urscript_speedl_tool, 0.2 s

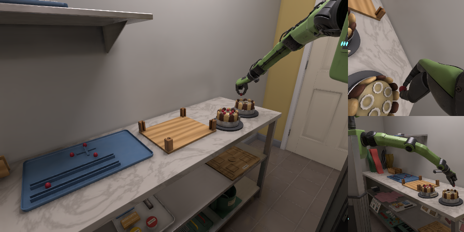R 473 361 1238, 19 93 32, -86 0 51, 5, tips 15 31 125, 16 59 126, 7 44 67, -10 42 59. Base. Camera 1323, -1 39 92, 100 3 0

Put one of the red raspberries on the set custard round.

speedl(in_tool([-0.007, -0.026, 0.018, 0.00, 0.00, 0.00]), a=5)
rq_move(255)
set_thumb([0.000, 0.000, 0.000])
set_index([0.000, 0.000, 0.000])
set_middle([0.000, 0.000, 0.000])
set_ring([0.000, 0.000, 0.000])
set_base([0.000, 0.000, 0.00])
